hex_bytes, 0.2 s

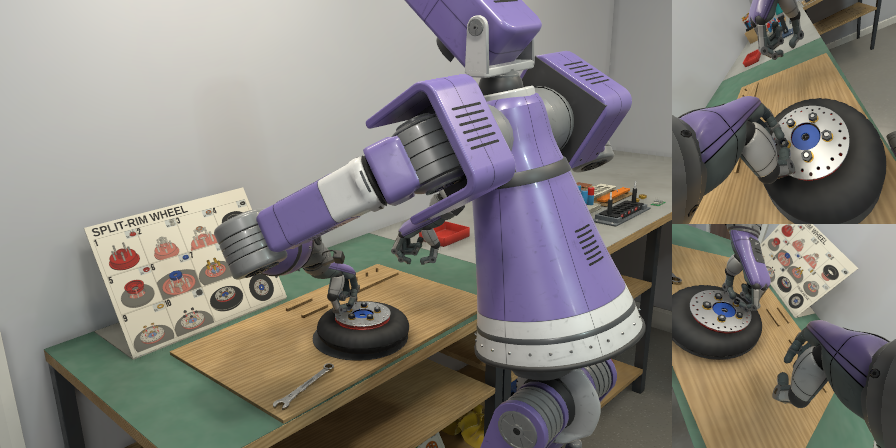R 157 588 1476, 1 100 0, -96 1 27, 9, tips 17 30 106, 18 64 108, 6 43 74, -10 40 66. L -5 644 1366, 12 99 -7, -48 -1 -88, 6, tips 18 -32 106, 18 -62 108, 6 -44 73, -10 -40 65. Base. Camera 709, -1 31 95, 100 5 0

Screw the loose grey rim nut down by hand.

800800800800800800E778008008008008008008008008008008008008108007FD7F080E40BEF480080080080080080080080080080080080D800800800
